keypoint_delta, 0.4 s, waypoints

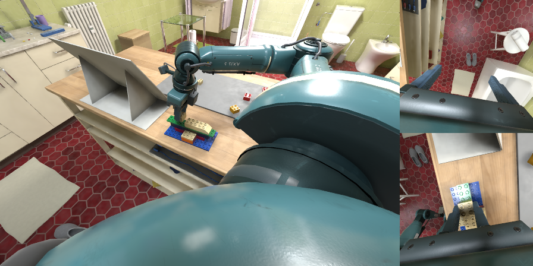R -70 370 408, -19 98 8, 42 0 91, 31. L -592 144 134, 0 100 0, -46 0 -89, 110. Base. Head -48 49. Camera 461, 0 76 65, 100 0 0

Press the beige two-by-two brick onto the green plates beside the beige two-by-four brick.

R508514496511500529485499474 L500500500499500501501500499 B500500500 E504500
